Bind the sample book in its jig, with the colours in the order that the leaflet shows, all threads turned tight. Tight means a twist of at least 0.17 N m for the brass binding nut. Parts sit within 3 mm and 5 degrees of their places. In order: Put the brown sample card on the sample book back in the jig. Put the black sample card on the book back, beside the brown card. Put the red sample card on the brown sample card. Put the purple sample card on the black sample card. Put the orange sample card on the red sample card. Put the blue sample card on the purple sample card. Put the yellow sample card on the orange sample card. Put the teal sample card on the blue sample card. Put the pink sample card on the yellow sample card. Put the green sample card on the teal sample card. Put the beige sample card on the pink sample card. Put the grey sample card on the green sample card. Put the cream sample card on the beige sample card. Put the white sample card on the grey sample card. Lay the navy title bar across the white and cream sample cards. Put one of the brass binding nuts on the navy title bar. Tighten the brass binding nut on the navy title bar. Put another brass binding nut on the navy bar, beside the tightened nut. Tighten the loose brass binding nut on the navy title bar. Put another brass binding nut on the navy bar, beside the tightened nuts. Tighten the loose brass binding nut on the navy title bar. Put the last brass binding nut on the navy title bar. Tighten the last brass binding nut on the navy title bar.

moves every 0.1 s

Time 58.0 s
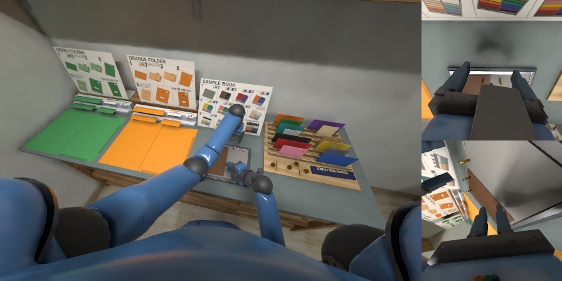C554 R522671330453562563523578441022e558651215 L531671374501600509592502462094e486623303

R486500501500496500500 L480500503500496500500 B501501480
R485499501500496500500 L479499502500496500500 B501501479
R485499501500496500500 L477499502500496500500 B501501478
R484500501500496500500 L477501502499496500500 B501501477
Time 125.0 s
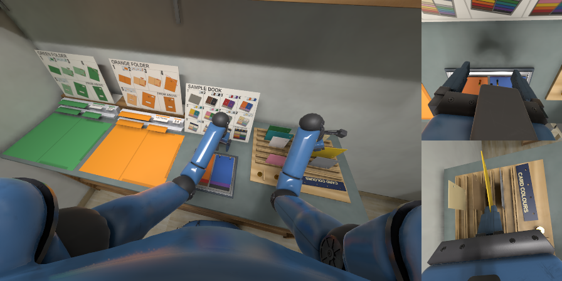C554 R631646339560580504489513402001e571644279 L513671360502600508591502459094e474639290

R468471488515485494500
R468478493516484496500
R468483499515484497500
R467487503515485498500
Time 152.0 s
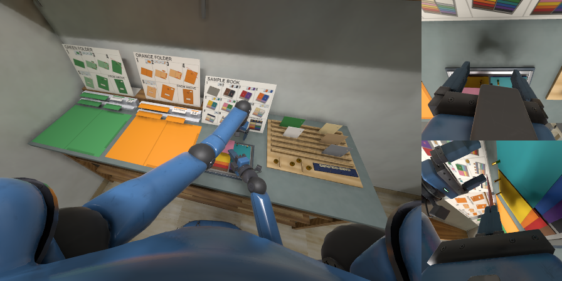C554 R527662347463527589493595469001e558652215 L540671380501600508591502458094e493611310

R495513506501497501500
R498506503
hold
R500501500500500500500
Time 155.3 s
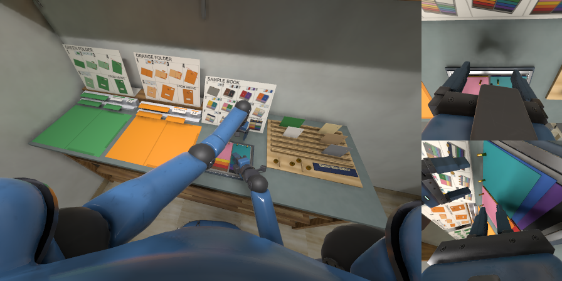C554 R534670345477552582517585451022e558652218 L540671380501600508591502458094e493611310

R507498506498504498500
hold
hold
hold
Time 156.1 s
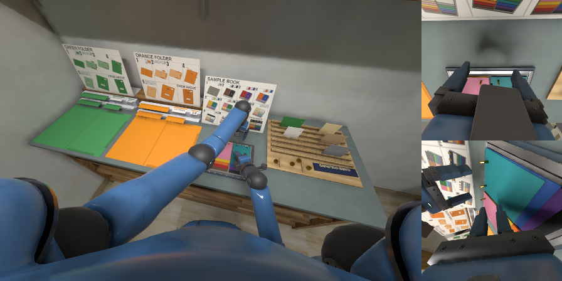C554 R536669346481554582516584449022e558653220 L539671379502600508591502458094e492612309

R495500498 L495500498 B502495500
R494500498 L494500498 B502494500
R492499497 L492500497 B503492500
R491499496 L491500496 B504491500
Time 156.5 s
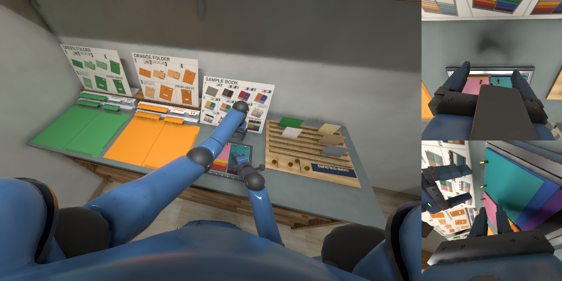C554 R532669345481554582516584449022e559653220 L536671378502600508591502458094e490615308

R490500496 L490500496 B505490500
R489500496 L489500496 B505489500
R488500496 L487500496 B505488500
R487500495 L487500495 B505487500
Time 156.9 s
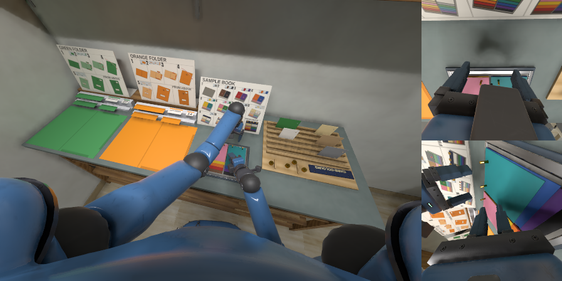C554 R528669343481554582516584449022e561653219 L531671376502600508591502458094e487621305

R486500495 L487500494 B506486500
R486500495 L486500494 B506486500
R485500495 L485500495 B506486500
R484499494 L484500495 B506485500
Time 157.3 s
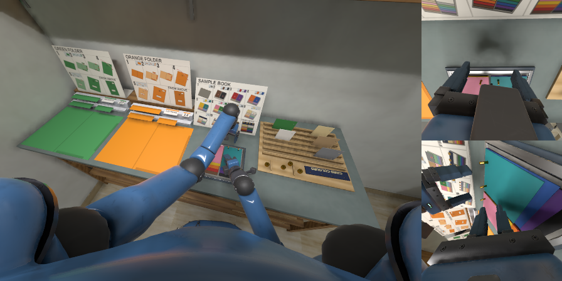C554 R521669341481554582516584449022e563653220 L525671374502600508591502458094e482626303

R485499494 L485500494 B506485500
R485500494 L486500494 B506485500
R485500494 L485500495 B506486499
R485499495 L485500495 B506486500
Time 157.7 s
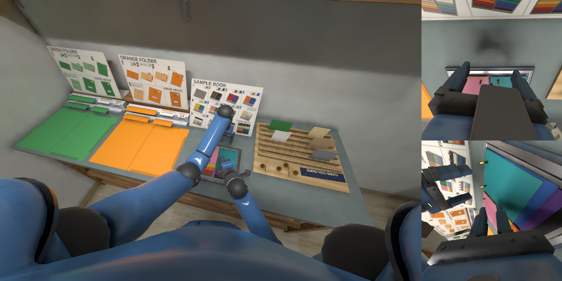C554 R514669338481554582516584449022e565653222 L518671372502600508591502458094e478631300

R486500495 L486500495 B506486500
R487500495 L486500495 B506486500
R488500495 L487500495 B505488500
R488500496 L488500495 B504489500
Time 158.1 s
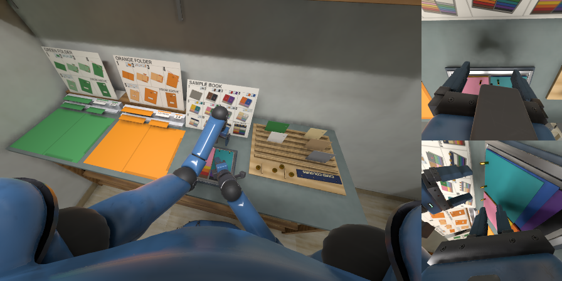C554 R508669336481554582516584449022e566653224 L512671369502600508591502458094e474634297

R488500496 L489499496 B504489500
R490500496 L490499496 B504490500
R492500497 L492500497 B504492500
R493499497 L493500498 B503493500
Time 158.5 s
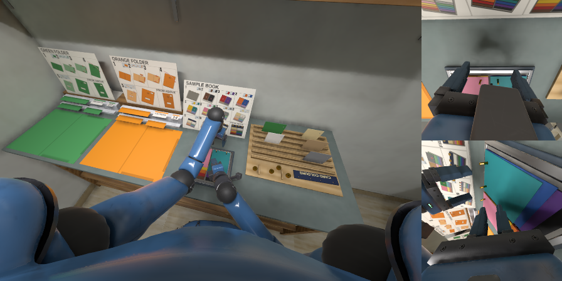C554 R504669335481554582516584449022e566653227 L508671368501600508591502458094e472636296

R494499498 L494500498 B503494500
R495500498 L495500498 B502496500
R496500498 B501497500
L498500499
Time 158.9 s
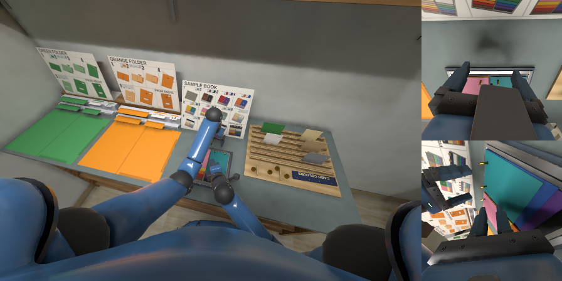C554 R502669334481554582516584449022e566654228 L506671367501600508591502458094e471637295

hold
hold
hold
R513497508498511499500
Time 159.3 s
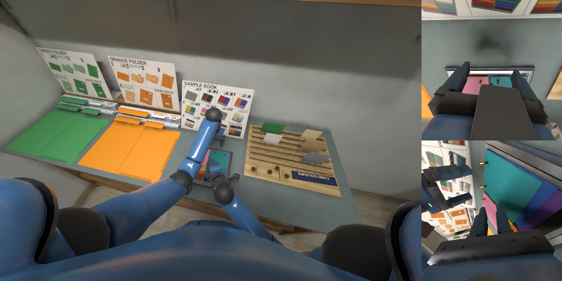C554 R502669334481554582516584449022e566654228 L505671367501600508591502458094e471637295

R527494515496522499500
R536492518496526500500
R541491519495526501500
R543491522492523501500
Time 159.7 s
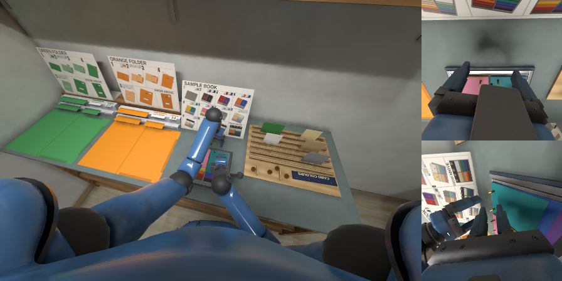C554 R516666341510559580496581441022e559655235 L505671367501600508591502458094e471637295

R544491525490520500500
R542492527489517499500
R539492529487513498500
R537491531486510497500
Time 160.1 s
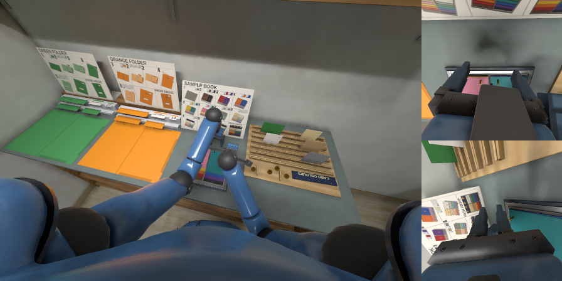C554 R535663353529571564481570431022e550654250 L505671367501600508591502458094e471637295

R536489531486509497500
R536488531485507497500
R535488530484505497500
R535488529484504496500
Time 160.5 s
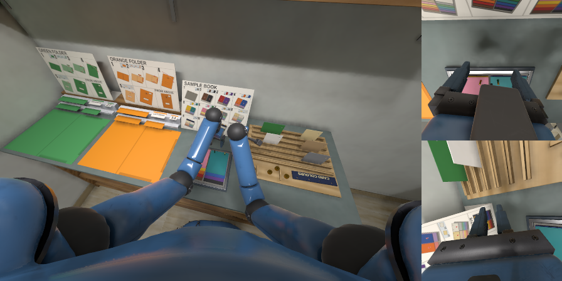C554 R551658367538582542475553419022e546648274 L505671367501600508591502458094e471637295

R534487529483504496500
R534487529483503496500
R535488529482503495500
R535490528481502495500
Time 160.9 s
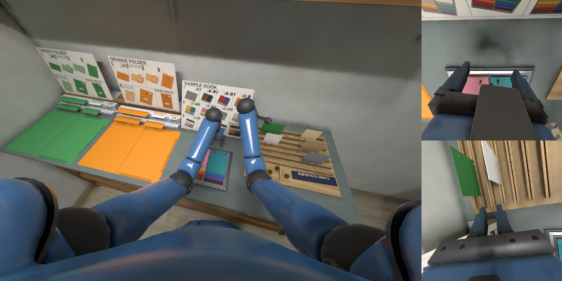C554 R567653380545588516474531409022e549634298 L505671367501600508591502458094e471637295

R535492527481501495500
R534496522483500494500
R531498517485499494500
R523499512489499496500
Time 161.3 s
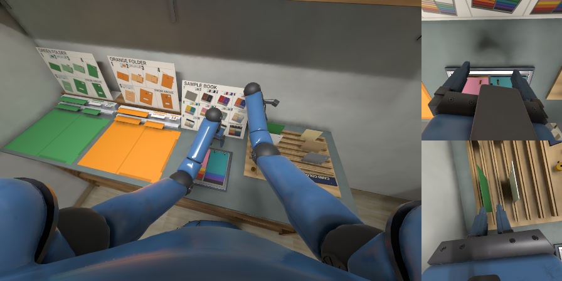C554 R582651390552585492474506404022e553614316 L505671367501600508591502458094e471637294

R515499507493499498500
R507500503496499499500
hold
hold
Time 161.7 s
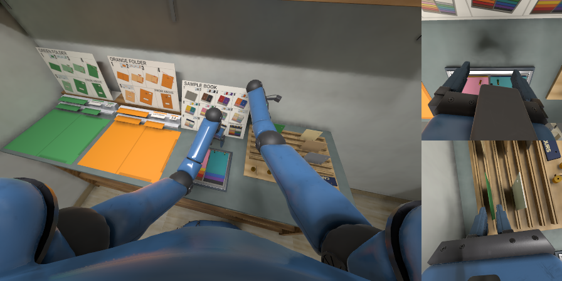C554 R586651392554583486475499403022e555606320 L505671367501600508591502458094e471637295

hold
hold
R500509500
R501519500
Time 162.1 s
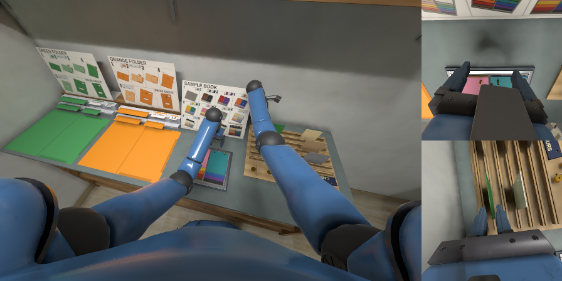C554 R586652392554583486475500403022e555606320 L505671367501600508591502458094e471637295

R501522500
R501520500501500500500
R500511500
hold
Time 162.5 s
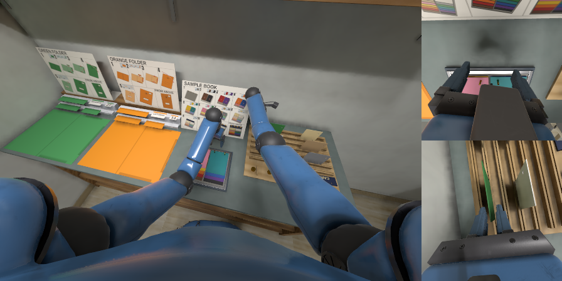C554 R586661392554583486475500403022e555607320 L505671367501600508591502458094e471637294

hold
R500500499500500500478
hold
R500500500
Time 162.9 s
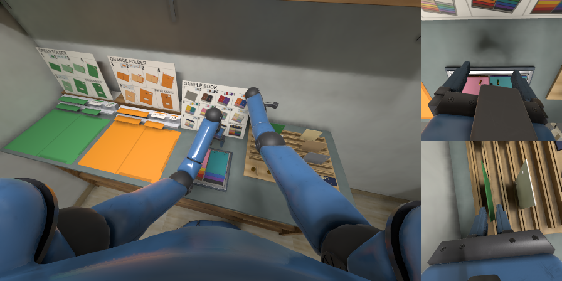C554 R586661392554583487475500403022e555607320 L505671367501600508591502458094e471637295

hold
hold
hold
hold
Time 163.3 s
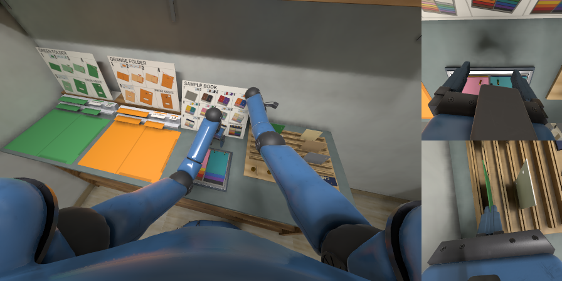C554 R586661392554583487475500403001e555607320 L505671367501600508591502458094e471637295

hold
R500487500
R500476500501499500500
R497479498504496503500
